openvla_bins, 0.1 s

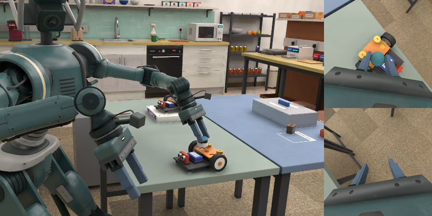R -53 167 735, 47 87 15, -19 26 -95, 58. L 153 109 1252, 42 91 -4, -54 21 -82, 38. Base. Camera 535, 3 -96 -27

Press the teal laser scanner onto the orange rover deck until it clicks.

128 128 128 128 128 128 135 132 132 127 128 128 128 65 128 128 128
